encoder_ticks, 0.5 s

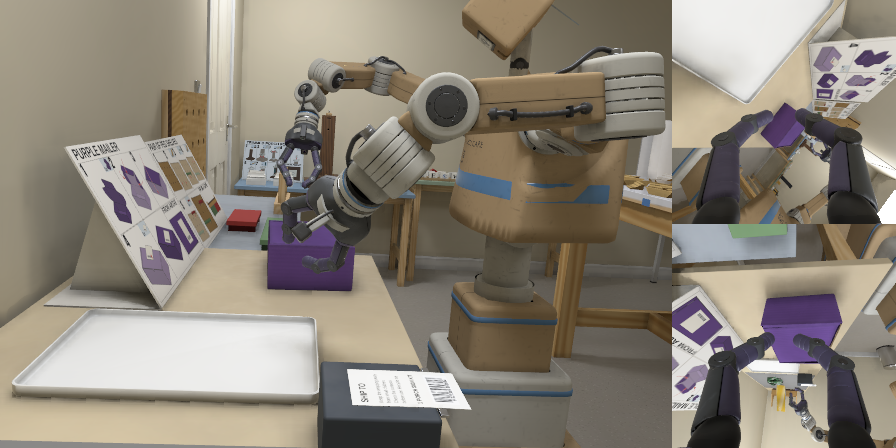R joints 119 40 -114 93 -52 32 -21, 466 -195 174, 9 49 -86, -99 11 -4, 21, tips 0 -19 146, 0 18 146. L joints 117 77 -123 84 -41 45 -99, 457 411 157, 40 -68 -61, 66 -25 71, 25, tips 0 21 146, 0 -21 146. Torso joints 442. Base. Camera 462 1185 346, -7 -98 -19, -100 6 6
3400,2509,746,3103,1458,2409,1805,21,0,-19,146,0,18,146,3384,2928,648,3002,1579,2559,927,25,0,21,146,0,-21,146,442,0,0,2048

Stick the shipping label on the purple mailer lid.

3401,2511,746,3107,1458,2408,1805,22,0,-20,146,0,19,146,3388,2930,648,3005,1574,2556,926,25,0,21,146,0,-21,146,442,-6,69,2182
